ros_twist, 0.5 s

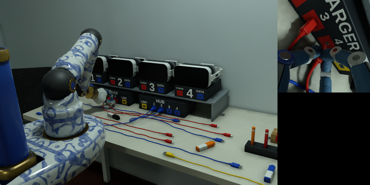R 631 296 34, 86 -1 -52, 25 -87 43, 2, tips 0 -12 146, 2 1 141, -9 9 146. Base. Camera -520 -771 612, 75 57 -33, 58 -81 -6

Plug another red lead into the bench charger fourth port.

twist: {linear: {x: 0.018, y: -0.002, z: 0.001}, angular: {x: 0.00, y: 0.00, z: -0.02}}
gripper: {position: 0.000}
thumb: {thumb_x: 0.000, thumb_y: 0.000, thumb_z: 0.000}
index: {index_x: 0.000, index_y: 0.000, index_z: 0.000}
middle: {middle_x: 0.000, middle_y: 0.000, middle_z: 0.000}
cmd_vel: {linear: {x: 0.000, y: 0.000}, angular: {z: 0.000}}
